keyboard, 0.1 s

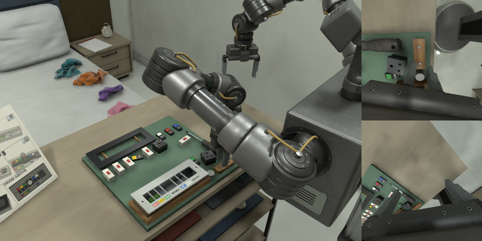R 231 597 1134, 0 100 0, 99 0 12, 110. L 148 782 842, 0 100 0, 44 0 -90, 26. Base. Camera 848, 0 59 81, 100 0 0

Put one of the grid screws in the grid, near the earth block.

L> x9
